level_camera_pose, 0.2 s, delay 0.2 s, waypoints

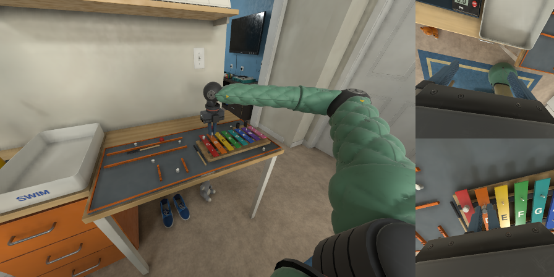R 24 384 625, 0 100 0, 91 0 41, 13. L -657 155 203, 0 100 0, 92 0 40, 110. Base. Head -24 34. Camera 1225, 0 56 83, 100 0 0
R506596406500600500591500541013 L336539301500600500592500540110 B500500500 E500500

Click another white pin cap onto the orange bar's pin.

R506597406500600500592500539000 E502500
